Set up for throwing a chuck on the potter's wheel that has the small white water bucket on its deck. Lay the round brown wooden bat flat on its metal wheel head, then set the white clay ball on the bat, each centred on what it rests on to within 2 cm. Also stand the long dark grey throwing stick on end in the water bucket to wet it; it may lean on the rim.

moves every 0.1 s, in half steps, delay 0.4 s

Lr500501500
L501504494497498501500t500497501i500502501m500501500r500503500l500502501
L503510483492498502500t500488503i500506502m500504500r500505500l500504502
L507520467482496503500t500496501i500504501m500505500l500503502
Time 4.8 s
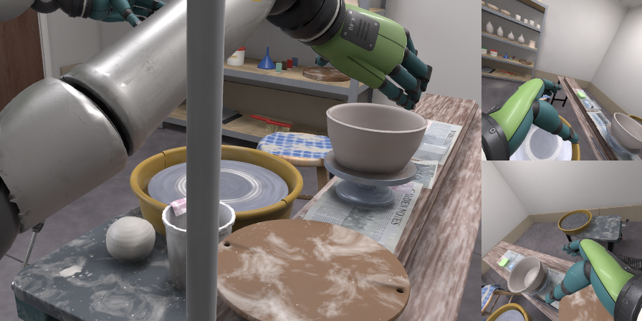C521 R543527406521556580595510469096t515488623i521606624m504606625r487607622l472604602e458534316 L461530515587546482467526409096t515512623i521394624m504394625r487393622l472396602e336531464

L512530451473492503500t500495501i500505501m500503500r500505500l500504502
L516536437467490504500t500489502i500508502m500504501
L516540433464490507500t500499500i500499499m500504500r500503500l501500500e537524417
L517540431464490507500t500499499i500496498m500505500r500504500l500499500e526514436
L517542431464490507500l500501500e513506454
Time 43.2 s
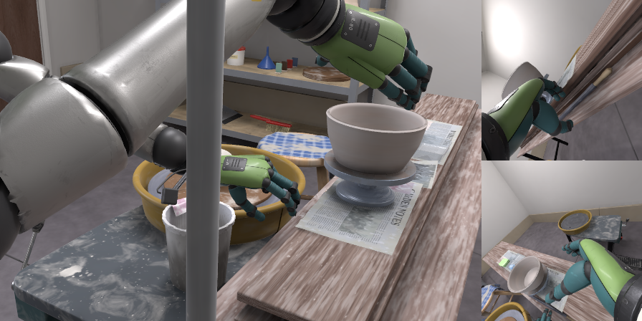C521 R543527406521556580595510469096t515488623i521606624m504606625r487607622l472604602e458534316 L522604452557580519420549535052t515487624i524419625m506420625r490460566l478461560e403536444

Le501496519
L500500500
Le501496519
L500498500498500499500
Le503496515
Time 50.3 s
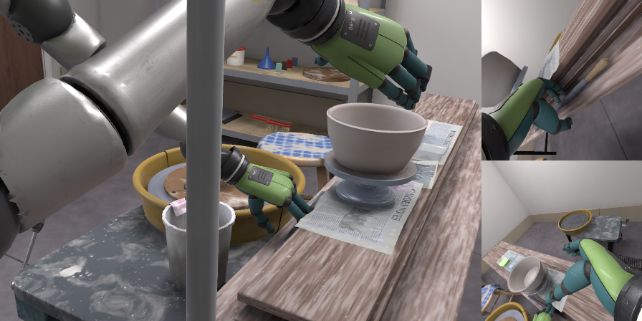C521 R543527406521556580595509469096t515488623i521606624m504606625r487607622l472604602e458534316 L527613453534591523411524539047t515481624i524413625m506426625r490460563l479461557e424522456

Lt500496499i500504500m500504499e505494507
Lt500496499i500504500m500504500r500499499l500499499e506494506
Lt500496500m500504500l500499499e506492506
Lt500497500i500502500r500499499e506492506
Lt500497500i500502500m500503500r500499499e507492508
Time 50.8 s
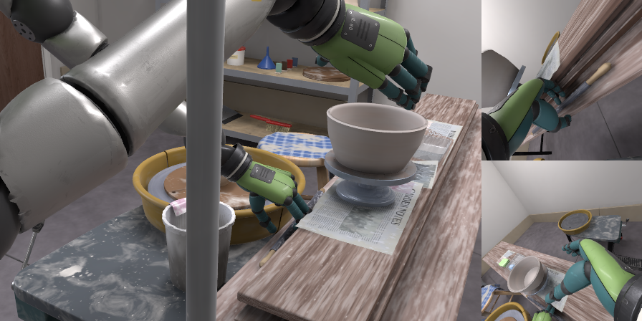C521 R543527406521556580595509469096t515488623i521606624m504606625r487607622l472604602e458534316 L526613453531593521410521539035t515476624i524419625m506431625r490460559l479460553e424521457

Lt500497500i500503500m501504500e507492508
Lt500498500m501503500e508490510
L497502498496500500500t500498500e511486518
L492504498489502498500t500500499e512482528
L490504501486502496500t501497499i500503499m500502499e505486524
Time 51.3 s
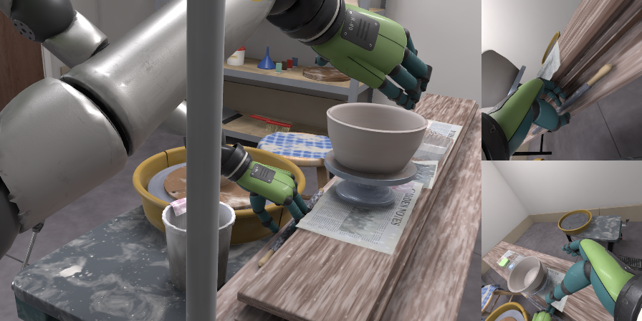C521 R543527406521556580595509469096t515488623i521606624m504606625r487607622l472604602e458534316 L526613453531593521411521539027t516471623i524423625m506435625r490458558l478459552e424521457

L488504500484504495500t501499500i500502500m500503500e501494514
L489500498481506493500t501498500i500502500e500496512
L489502498479506492500
L493502500i500501500m500502500
Lr500500501l500500501
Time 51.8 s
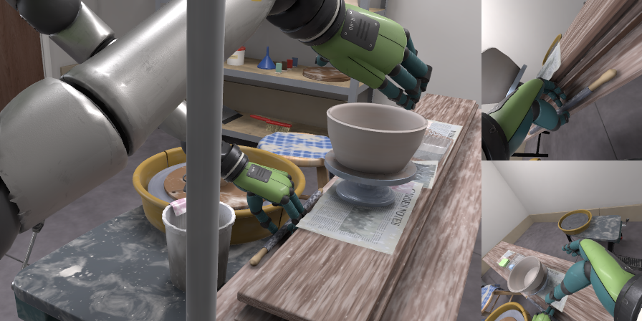C521 R543527406521556580595509469096t515488623i521606624m504606625r487607622l472604602e458534316 L525613453533593516411525538021t515468623i524426625m507438624r490458558l478459552e425518461

Lt500499500
Li500501500
L500500500t500498500l501501501
Li500501500
Lt500497500i500501500m499503499
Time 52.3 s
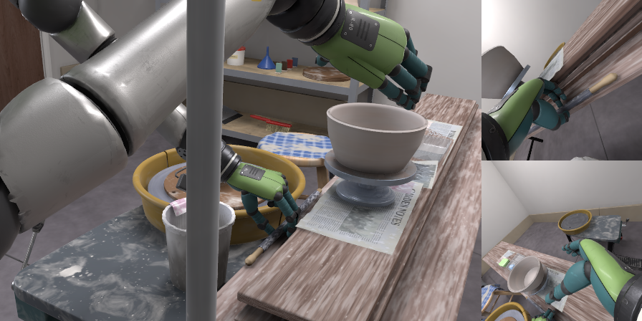C521 R543527406521556580595510469096t515488623i521606624m504606625r487607622l472604602e458534316 L524613452537593505414533538019t515468623i524428625m507440625r490458558l478459553e426518462

hold
Li500501500
Lt500496499i500501500m500504499l500500499
hold
L498500496i500501500
L493500492498504499500t500496499i500501500l500499500
L487500483498508499500r500500499
L484500477500510500500t500495499i500501500l500499500
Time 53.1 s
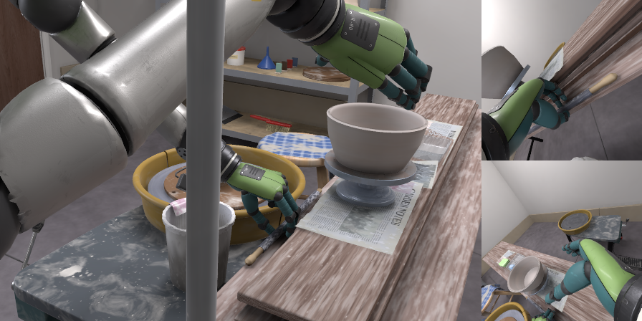C521 R543527406521556580595509469096t515488623i521606624m504606625r487607622l472604602e458534316 L524613452537593505414533538017t515467624i524430625m506440625r490458559l479460554e425518463

L482500471500510500500m500505499l500500499
L480500470500512500500i500501500
L479500472500512500500m500505498
L480500475499510502500t500495499i500501500m500506498r499499499
L484500479499508502500i500501500
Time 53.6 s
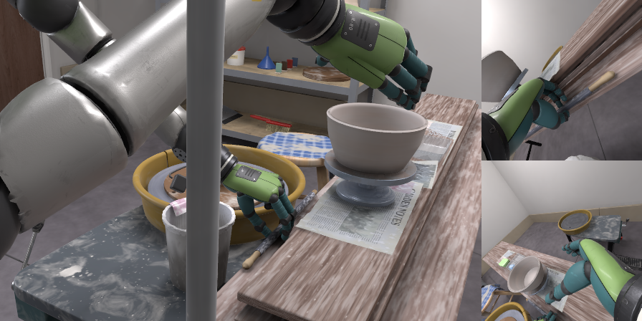C521 R543527406521556580595510469096t515488623i521606624m504606625r487607622l472604602e458534316 L521613449538593503416533542016t515466624i524431625m506440625r490458558l478459553e423518466

L489500487500506500500
hold
hold
hold
L499500495498502499500
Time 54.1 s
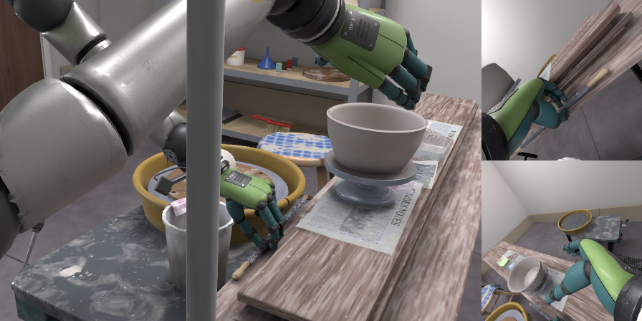C521 R543527406521556580595510469096t515488623i521606624m504606625r487607622l472604602e458534316 L517613441538593499420533550014t516466624i524432625m507441626r490458557l478459552e420519470

L494500490495504497500
L491500488492508498500
L489502487490508497500t499494499i500501500
L490502485490508494500
L488500484490510494500
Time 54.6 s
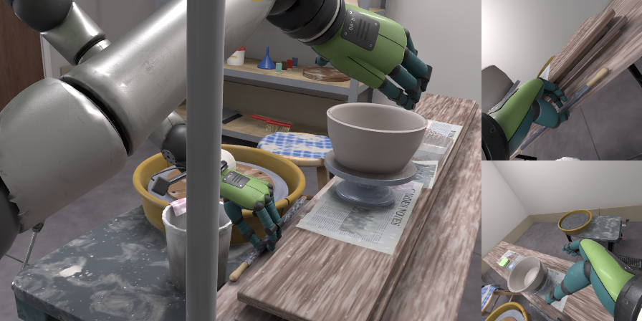C521 R543527406521556580595509469096t515488623i521606624m504606625r487607622l472604602e458534316 L516613440538592498421534551014t516466624i523433625m507441626r489457557l478459552e420519470

L487502483489510496500
L488502484490510497500
L489502482491510495500
L488500484490510494500
L488502481489510496500
